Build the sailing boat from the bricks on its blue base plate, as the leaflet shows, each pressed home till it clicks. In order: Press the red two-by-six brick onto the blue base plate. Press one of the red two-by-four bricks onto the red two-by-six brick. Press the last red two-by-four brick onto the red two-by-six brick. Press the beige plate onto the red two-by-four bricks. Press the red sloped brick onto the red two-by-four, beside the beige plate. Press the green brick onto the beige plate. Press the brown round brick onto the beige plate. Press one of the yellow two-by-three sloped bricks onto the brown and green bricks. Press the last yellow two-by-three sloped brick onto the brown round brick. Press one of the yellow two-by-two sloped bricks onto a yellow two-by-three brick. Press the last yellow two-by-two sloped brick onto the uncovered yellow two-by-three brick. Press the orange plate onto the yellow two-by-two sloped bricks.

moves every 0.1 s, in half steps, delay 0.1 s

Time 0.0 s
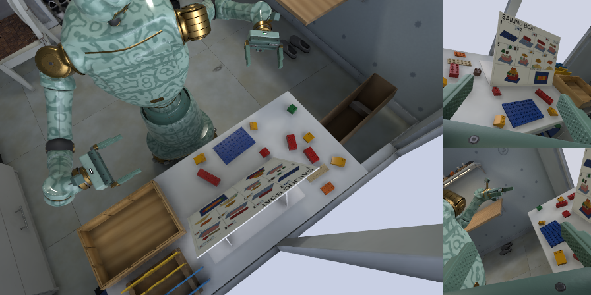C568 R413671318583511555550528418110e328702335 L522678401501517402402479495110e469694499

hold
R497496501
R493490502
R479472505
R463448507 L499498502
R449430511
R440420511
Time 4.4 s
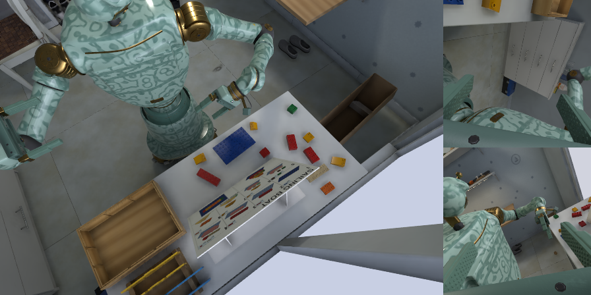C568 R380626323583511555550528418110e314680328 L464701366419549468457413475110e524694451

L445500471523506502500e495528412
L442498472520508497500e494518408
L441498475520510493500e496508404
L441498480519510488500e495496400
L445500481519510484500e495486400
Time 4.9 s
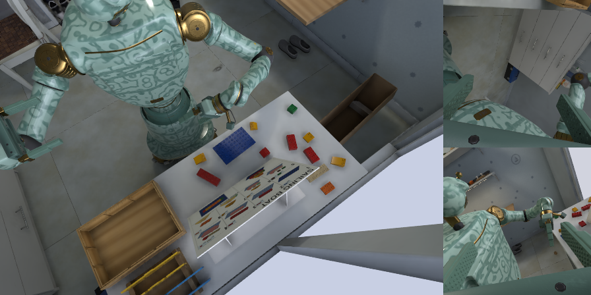C568 R380626323583511555550528418110e314680328 L451702359417553482456419461110e523700427

L449502483519508477500e493474399
L454504485517506472500e493460401
L463506486513502466500e491450405
L473508486510500463500e489442410
L484510485509498459500e487434416
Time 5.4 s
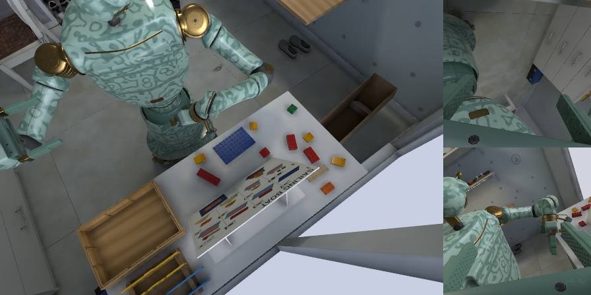C568 R380626323583511555550528418110e314680328 L436703353431573499437440451110e521692401

L495512485506494457500e486426424
L505512482502490456500e485420432
L515510478498488454500e482418440
L525506473494484453500e481414448
L534502472492482454500e481414459
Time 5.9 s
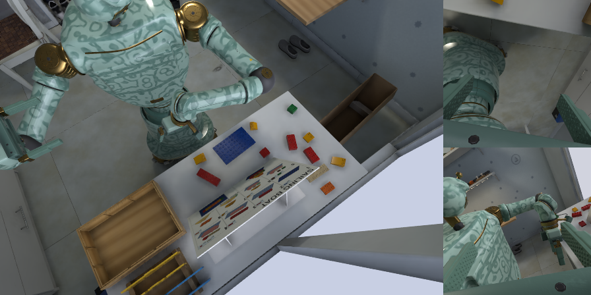C568 R380626323583511555550528418110e314680328 L435706349461592500423467445110e517673381

L541498471489480455500e477414464
L546492470488480459500e478416473
L550488470485478460500e481420482
L554482469484478462500e481422488
L554478471483480466500e478428491
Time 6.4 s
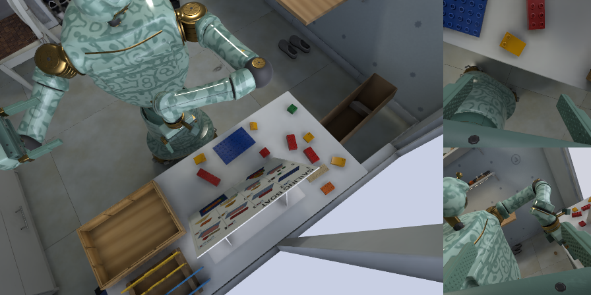C568 R380626323583511555550528418110e314680328 L447706340505599487428495431110e511650373

L551476472482480468500e479434494
L549472474481482471500e478444496
L545472477484482475500e485452501
L541472481485484477500e484454503
L535474486486488482500e483456504
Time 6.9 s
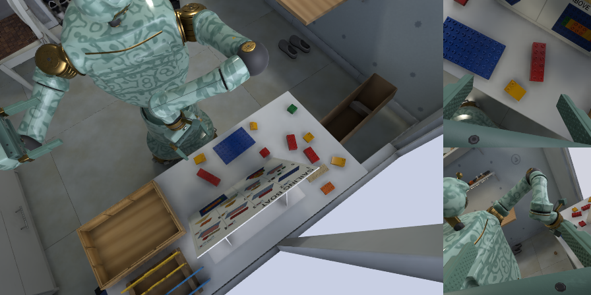C568 R380626323583511555550528418110e314680328 L460700333535590476441501419110e506634372

L530478488489490485500
L523482490492492488500
L515486495493494491500
L509490499
hold
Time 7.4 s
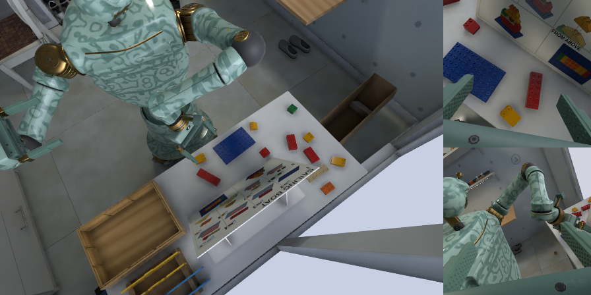C568 R380626323583511555550528418110e314680328 L467695330549582471449500414110e503626373

hold
hold
R500504500 L500504500
R501516498e482508502 L500518500e501518492
R501532496e473520498 L500536500e505536487
